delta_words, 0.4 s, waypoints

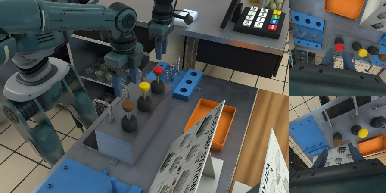R -61 475 630, 0 100 -1, 57 1 82, 66. L 51 482 827, -1 100 0, -43 -1 -90, 34. Base. Camera 1567, -1 63 77, 100 1 0

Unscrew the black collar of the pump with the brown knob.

R right 7 down 19 near 10 cw 49 tipright 1 L down 1 B500500500
